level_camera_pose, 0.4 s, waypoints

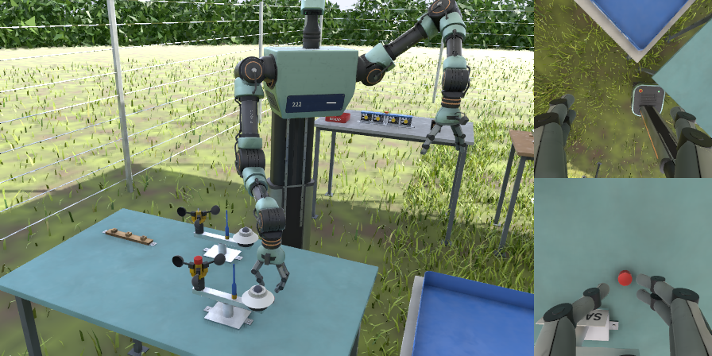R 24 824 1170, 0 100 0, 95 0 -30, 36, tips 0 -27 146, 12 26 147, -12 26 146. L 613 434 1419, 0 100 0, -96 0 -28, 126, tips 0 75 145, 12 -74 147, -12 -74 147. Base. Camera 885, 1 36 93, 100 -2 0
R506706543500600500595500470036t500500500i500500500m500500500 L653608605500600500404500472126t500500500i500500500m500500500 B500500500

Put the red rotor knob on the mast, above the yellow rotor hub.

R507706541500600500595500470036t500500499
